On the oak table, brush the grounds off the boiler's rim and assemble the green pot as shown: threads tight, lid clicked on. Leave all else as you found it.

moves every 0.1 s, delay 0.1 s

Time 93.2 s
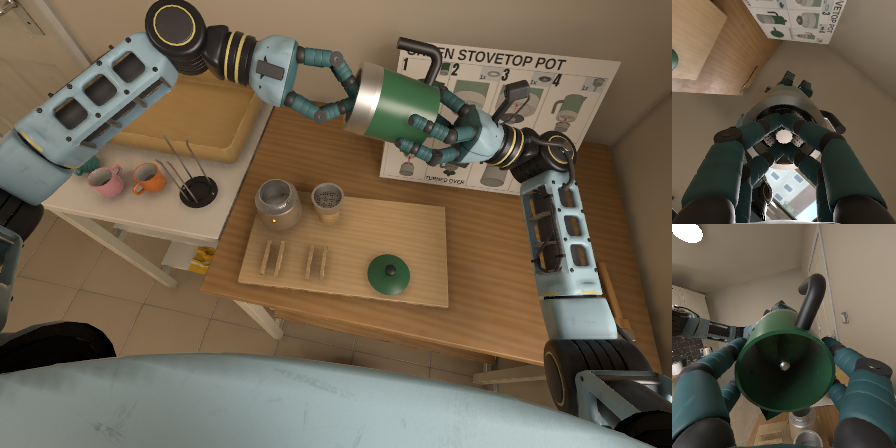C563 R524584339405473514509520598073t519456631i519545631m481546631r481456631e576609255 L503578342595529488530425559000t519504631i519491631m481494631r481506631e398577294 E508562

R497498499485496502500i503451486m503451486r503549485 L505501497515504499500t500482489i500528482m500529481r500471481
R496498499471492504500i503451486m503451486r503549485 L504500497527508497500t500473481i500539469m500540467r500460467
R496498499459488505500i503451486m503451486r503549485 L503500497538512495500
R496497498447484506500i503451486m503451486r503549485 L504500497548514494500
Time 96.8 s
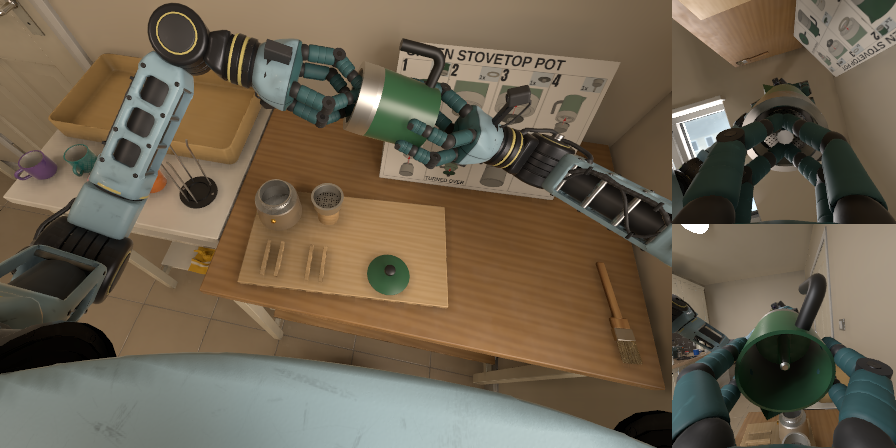C563 R523584339405472514512511599073t519456631i519545631m481546631r481456631e608577265 L503578342595529489520470593000t519503630i519494630m481496630r481505630e416597289 E508562

Ri503451486m503450486r503549485 L488497499t500496497i500508494m500509494r500490494
Ri503451486m503451486r503549485 L487496500t500501500i500500499m500501499r500499499
Ri503451486m503451486r503548485 L490497500t500501500m500501499r500499499
R499499498500500500500i503451486m503450486r503548485 L494498499m500501499r500499499
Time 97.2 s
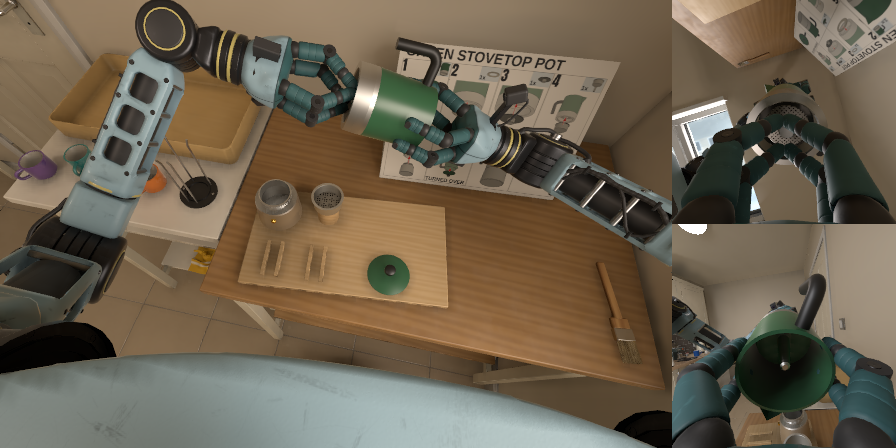C563 R523584339405472515512511599073t519456631i519545631m481546631r481456631e608577266 L500577342595529489520470593000t519505630i519492630m481494630r481507630e415597288 E508562

Ri503451486m503450486r503548485
Ri503451486m503450486r503548485
Ri503451486m503451486r503548485 Lt500494497i500510495m500510494r500489494
Ri503451486m503451486r503548485 Lt500483490i500525484m500525483r500475483
Ri503451486m503450486r503548485 Lt500482489i500526482m500527481r500473481
Ri503451486m503450486r503548485 Lt500489494i500517490m500518489r500482489
Ri503451486m503450486r503548485 L499499499t500496498i500507496m500508496r500492496
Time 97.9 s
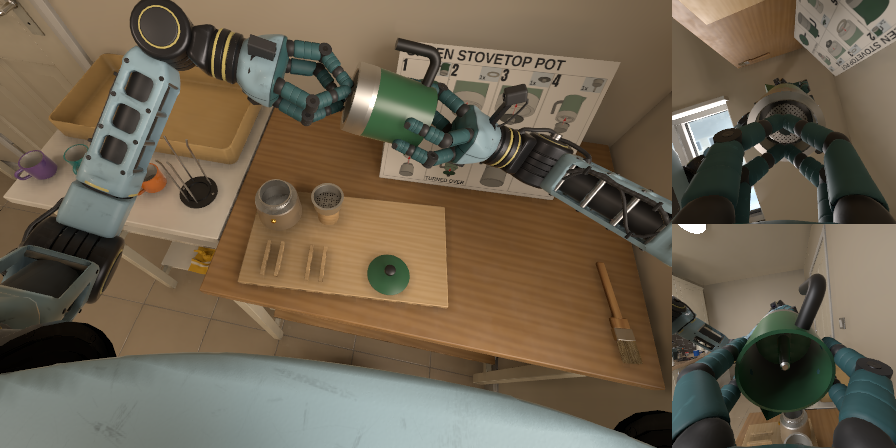C563 R523584339405473515512512599073t519456631i519545631m481546631r481456631e608577265 L499577342595529488521470593000t519504629i519493629m481495629r481506629e414597288 E508562

Ri503451486m503451486r503548485 Lt500503501i500498500m500498500r500502500
Ri503451486m503451486r503548485
Ri503451486m503450486r503548485 Li500499501m500499500r500501500
Ri503451486m503450486r503548485 Lt500495497i500508496m500508495r500491495
Ri503451486m503450486r503548485 Lt500484490i500524485m500523484r500477484
Ri503451486m503451486r503548485 Lt500477484i500533473m500532473r500468473
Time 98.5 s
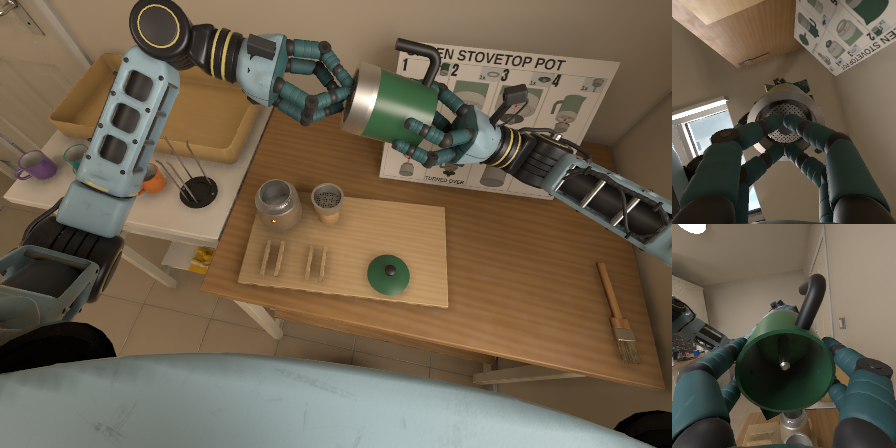C563 R523584339405473515512512599073t519456631i519545631m481546631r481456631e608577265 L499577342595529488521470593000t519505628i519493628m481494628r481506628e414597288 E508562

Ri503451486m503451486r503548485 Lt500484490i500524483m500524483r500476483
Ri503451486m503450486r503548485 Lt500491496i500515491m500515491r500485491
Ri503451486m503450486r503548485 Lt500497499i500506497m500506497r500494497
Ri503451486m503450486r503548485 Lt500504502i500496502m500497502r500504502
Ri504451486m504451486r503548485 Lm500497502
Ri504451486m504451486r503548485 Li500497501
Ri504451486m504450486r503548485 Lt500491496i500513493m500513493r500487493
Ri504451486m504450486r503548485 Lt500480488i500528480m500528480r500471480
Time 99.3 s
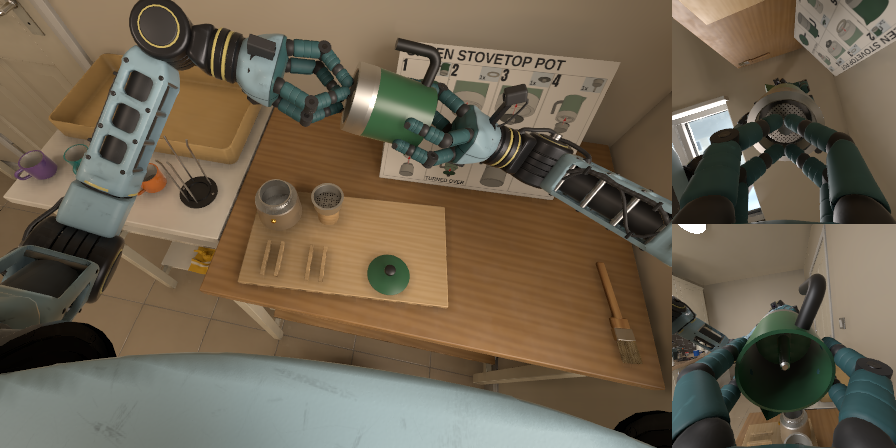C563 R523584339405473515512512599073t519456631i519545631m481546631r481456631e608577265 L499577342595529488521470593001t519508629i519491629m481493629r481509629e414597288 E508562

Ri504451486m504450486r503548485 Lt500476483i500534472m500534471r500466471
Ri504451486m504451486r503548485 Lt500481487i500529478m500529477r500471477
Ri504451486m504451486r503548485 Lt500487492i500521486m500521485r500479485
R499498499502500500500i504451486m504450486r504548485 L499499498499499500500t500493496i500512493m500513492r500487492
R499498499507502500500i504451486m504450486r504548485 L499499498493498501500t500499500i500503498m500504498r500496498
R499498499516505499500i504451486m504450486r504548485 L500500499485495502500t500504502i500495502m500496502r500504502
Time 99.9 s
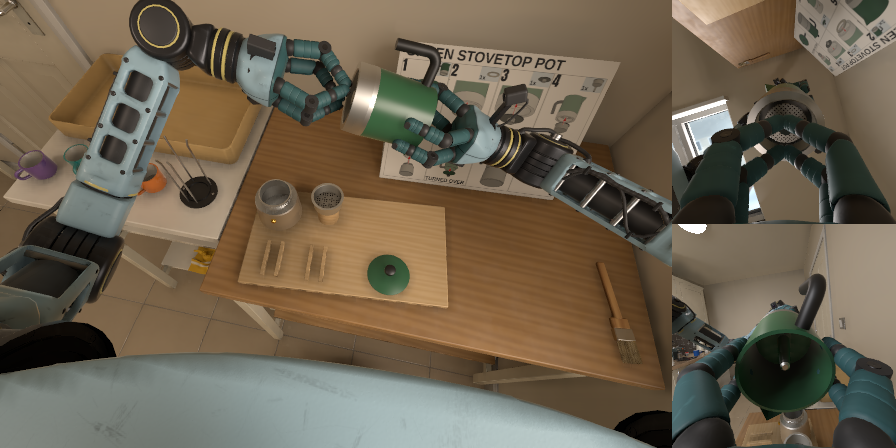C563 R523584339405473514512510599073t519456631i519545631m481546631r481456631e608577266 L498577342595529489520471593000t519505627i519494627m481495627r481506627e414597288 E508562

R499499498529509497500i504451486m504451486r504548485 L500500499471491503500t500504502i500495502
R500499498541512495500i504451486m504450486r504548485 L500500499459487505500
R500499499552516494500i504451486m504450486r504548485 L499499498448484506500t500495498i500508497m500509496r500491496
R500500499559518494500i504451486m504450486r504548485 L499499498441483507500t500482490i500525485m500525484r500475484
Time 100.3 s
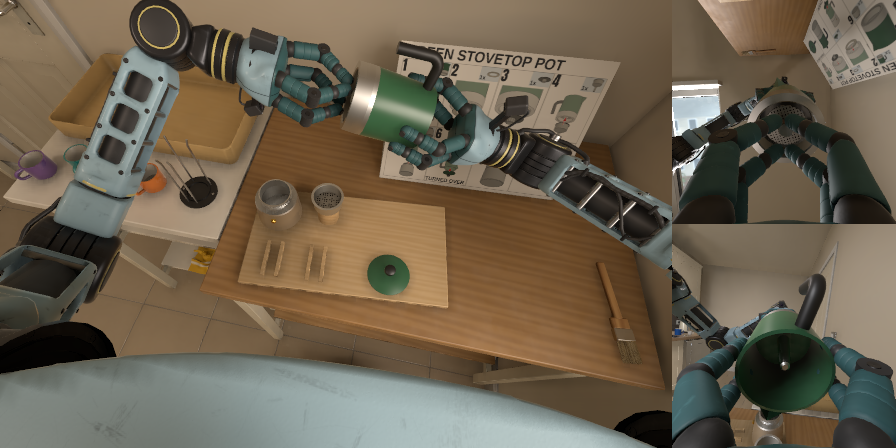C563 R523584339405471515523473593073t519456631i519545631m481546631r481456631e607580264 L499577342595529489509508599003t519509629i519490629m481492629r481509629e413596288 E508562

R499500499563519493500i504451486m504450486r504548485 L499499498437482507500t500474483i500536472m500535471r500465472e491492504
R499499499563519493500i504451486m504450486r504548485 L500499499436481508500t500479487i500529478m500530477r500470477
R499498499564519493500i504451486m504450486r504548485 L500499499436480508500t500486492i500521486m500522485r500478485
R500498499564519493500i504451486m504451486r504548485 L500499499436481508500t500492496i500513493m500513492r500487492
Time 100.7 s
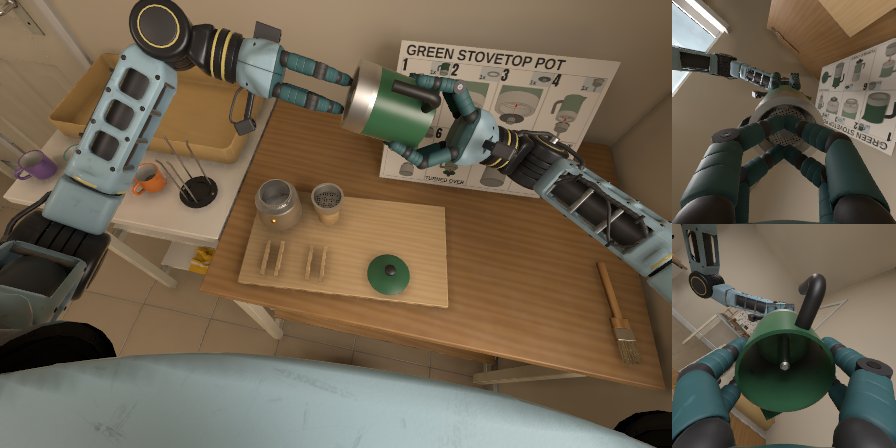C563 R523584340406469514533420550073t519456631i519545631m481546631r481456631e605585263 L499577342595529488488568572000t519504627i519495627m481496627r481505627e410594289 E508562

R500499499564519493500i504451486m504451486r504548485 L499499498436481507500t500499500i500504499m500504498r500496498
R500499499563519493500t499533495i504451486m504451486r504548485 L499499498436481507500t500504502i500495502m500496502r500504502
R499498499563519493500i504451486m504451486r504548485 L499500498436480508500
R499498499564520493500i504451486m504451486r504548485 L500500499436480508500
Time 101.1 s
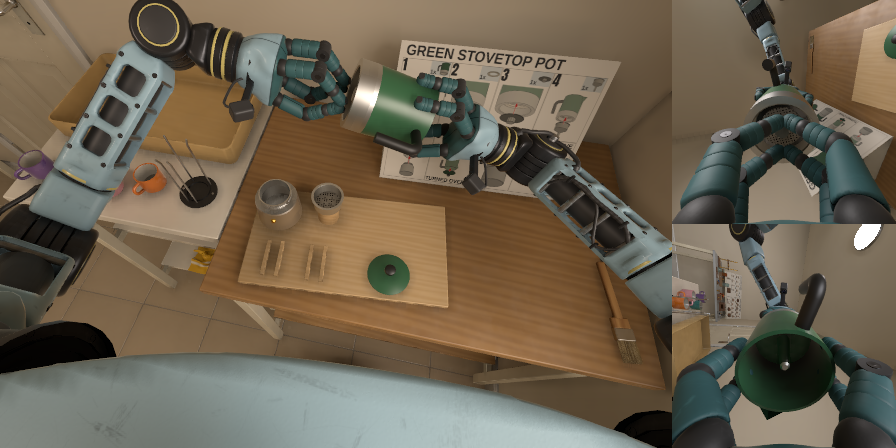C563 R523584340406468510526412461073t519456631i519545631m481546631r481456631e600591262 L499577342595529488470595488000t519507629i519492628m481493628r481508628e407591289 E508562

R500498499564520493500i504451486m504451486r504548485 L500500499436481508500t500494498i500508497m500509496r500491497e491489503
R500498498564519493500i504451486m504451486r504548485 L500499499436481507500t500482490i500525485m500525484r500475484
R500498498564519493500i504451486m504451486r504548485 L499499498436480507500t500474483i500536472m500535471r500465471
R500499498564519493500i504451486m504451486r504548485 L499499498436480507500t500479486i500530477m500530476r500470476
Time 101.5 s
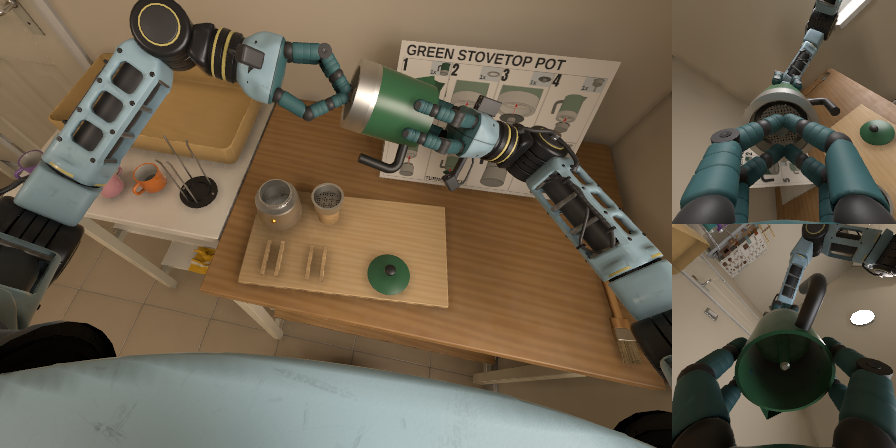C563 R523584340405470508503466406073t519456631i519545631m481546631r481456631e595596261 L499577342595529489474553419000t519504628i519494627m481495628r481505628e403587290 E508562

R499498498563519493500i504451486m504451486r504548485 L500499498436480507500t500486492i500522486m500522485r500478485
R500498498563519493500i504451486m504451486r504548485 L500499498436481508500t499492496i500513492m500514492r500487492
R500498498564519493500i504451486m504451486r504548485 L500499499436481508500t499498499i500504498m500505498r500496498
R500499498564520493500i504451486m504451486r504548485 L500500499436481508500t500504502i500496502m500496502r500504502e492486504
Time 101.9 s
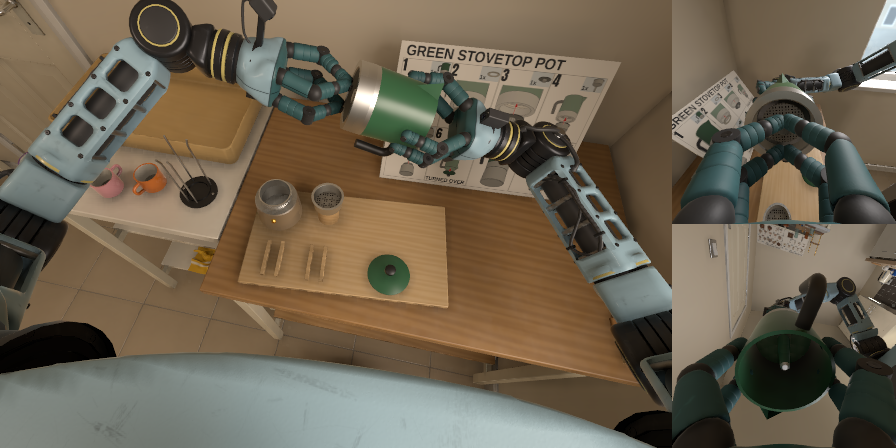C563 R523584340404473507481544412073t519456631i519545631m481546631r481456631e592599260 L499577342595529489496477403000t519505628i519494627m481495627r481506627e401584291 E508562

R500499498564520493500i504451486m504451486r504548485 L500500499436480508500i500496502
R499499498562519493500i504451486m504450486r504548485 L499499498437480507500
R499499498558517494500i504451486m504450486r504548485 L499499498442482507500t500494497i500508496m500509496r500491496
R499499498551515495500i504451486m504450486r504548485 L500499498449485506500t500482490i500525485m500525484r500475484
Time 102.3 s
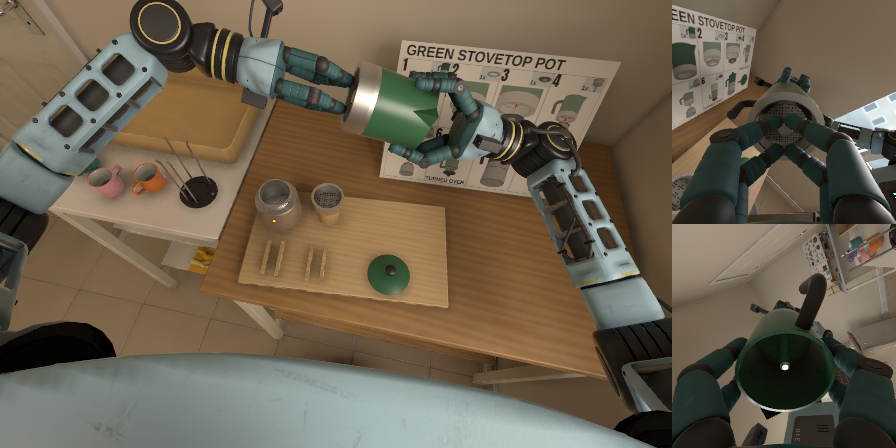C563 R523584339404475510474593474073t519456631i519545631m481546631r481456631e587603258 L499577342595529489520416449001t519508630i519491629m481492629r481509629e397579291 E508562

R500499498539511496500i504451486m504451486r504548485 L500499499461488505500t500474483i500535472m500535471r500465471
R500499498527508497500i504451486m504451486r504548485 L500499499473492503500t500479486i500530477m500530476r500470476
R500499498514504499500i504451486m504451486r504548485 L500499498486495502500t500486491i500522485m500522484r500478485
R500499498506502500500i504451486m504451486r504548485 L500499498494498501500t500492496i500513492m500514492r500487492
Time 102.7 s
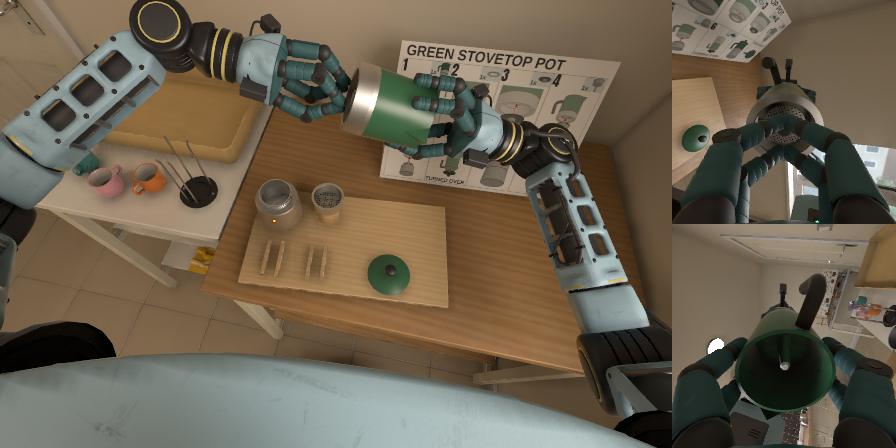C563 R523584339404476512479595522073t519456631i519545631m481546631r481456631e584605257 L499577342595529489528404495000t519504628i519495627m481495627r481505627e397577292 E508562

Ri504451486m504451486r504548485 Lt500498500i500504498m500504498r500496498
Ri504451486m504451486r504548485 Lt500504502i500496502m500496502r500504502
Ri504451486m504451486r504548485 Li500496502
Ri504451486m504451486r504548485 Li500497501
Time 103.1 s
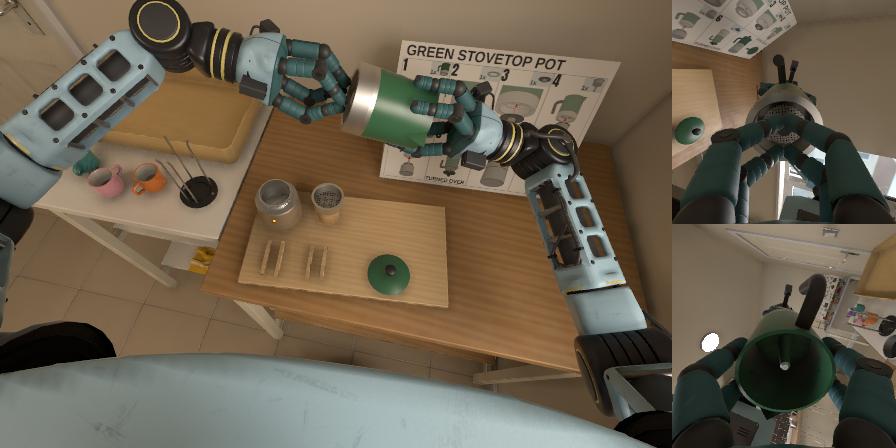C563 R523584339404476512479595525073t519456631i519545631m481546631r481456631e584605257 L499577342595529489529404498000t519506629i519493628m481494628r481507628e396577292 E508562

Ri504451486m504451486r504548485 Lt500494497i500508496m500509496r500491496
Ri504451486m504451486r504548485 Lt500482490i500525485m500525484r500475484
Ri504451486m504451486r504548485 Lt500474482i500535472m500535470r500465471
Ri504451486m504451486r504548485 Lt500480487i500529479m500529477r500471478
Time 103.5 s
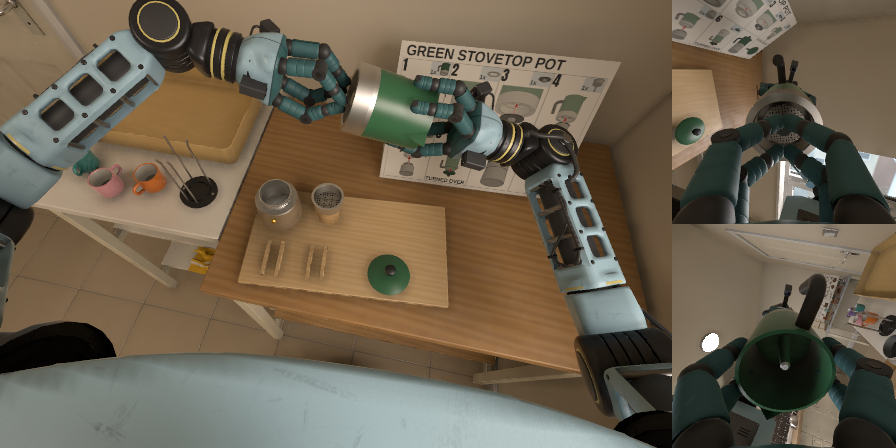C563 R523584339404476512479595525073t519456631i519545631m481546631r481456631e584605257 L499577342595529489529404498000t519504628i519495627m481496627r481505627e396577292 E508562

Ri504451486m504451486r504548485 Lt499486492i500521486m500521485r500479486
Ri504451486m504451486r504548485 Lt499492496i500512493m500513492r500488492
Ri504451486m504451486r504548485 Lt500499499i500503498m500503498r500497498
Ri504451486m504451486r504548485 Lt500504502i500496502m500496502r500504502
Ri504451486m504451486r504548485 L502500498
Ri504451486m504451486r504548485 L503500498m500498501
Ri504451486m504451486r504548485 L506501498t500491495i500513493m500514492r500487493
